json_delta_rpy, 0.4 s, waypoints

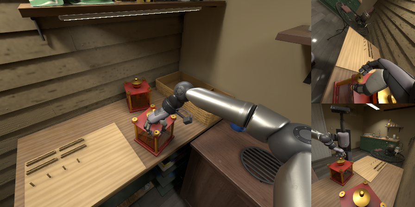R 513 -16 159, -1 -2 -100, -5 100 -2, 32, tips 12 17 105, 20 61 105, 6 61 105, -9 34 55. Base. Camera 138 -4 593, 79 -2 -61, -2 -100 0

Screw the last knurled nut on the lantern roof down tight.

{"arm": {"position": {"x": -0.5, "y": 1.4, "z": -0.2}, "rotation": {"roll": 0.5, "pitch": 0.0, "yaw": 48.7}, "grip": 0.28, "thumb": {"thumb_x": 1.0, "thumb_y": 6.0, "thumb_z": 0.0}, "index": {"index_x": 0.0, "index_y": -5.0, "index_z": 0.0}, "middle": {"middle_x": 0.0, "middle_y": -5.0, "middle_z": 0.0}, "ring": {"ring_x": 0.0, "ring_y": -0.4, "ring_z": -0.7}}, "base": {"forward": 0.0, "left": 0.1, "turn_left": 0.0}}
